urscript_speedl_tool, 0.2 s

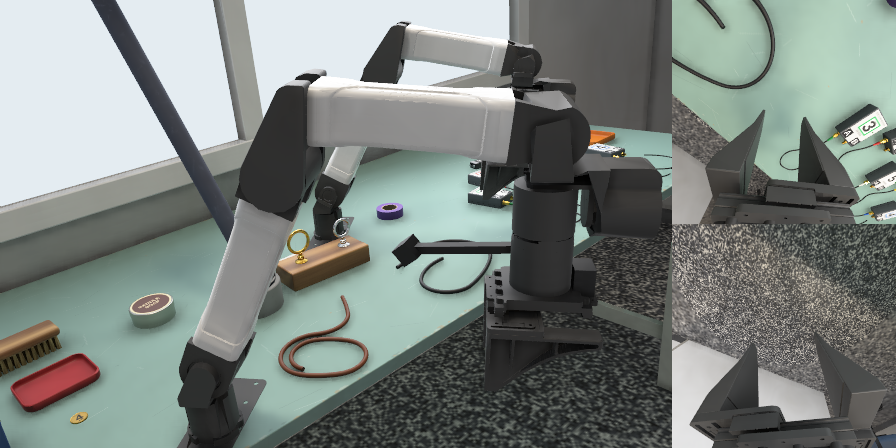R 118 384 529, -6 100 -2, 21 3 98, 75. L 244 408 1105, -11 99 3, 12 -2 99, 48. Camera 504, -4 37 93, 99 12 0

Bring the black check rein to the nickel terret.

speedl(in_tool([0.000, 0.000, 0.000, 0.00, 0.00, 0.00]), a=5) # right
rq_move(0) # right
speedl(in_tool([0.167, -0.089, 0.021, -0.03, -0.04, -1.22]), a=5) # left
rq_move(136) # left
